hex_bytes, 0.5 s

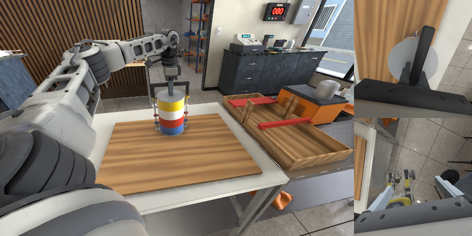R 373 88 -71, 0 100 0, 71 0 -70, 110. L -28 253 569, 2 100 1, -16 0 99, 16. Base. Head 44 35. Camera 473, 0 57 82, 100 0 0

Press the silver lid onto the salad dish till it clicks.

800800800800800800000806801735800800800FF6800800800800800
